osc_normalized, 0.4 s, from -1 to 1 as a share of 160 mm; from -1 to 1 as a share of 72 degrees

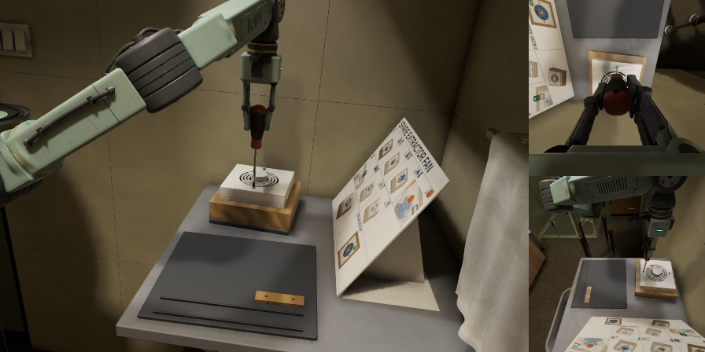R 717 155 264, 0 0 -100, -94 33 0, 31. Base. Camera 496 -749 522, 24 89 -39, 97 -23 7

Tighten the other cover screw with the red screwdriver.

[0.003, 0.002, 0.038, 0.003, -0.004, 0.295, 0.67, 0.000, 0.000, 0.000]
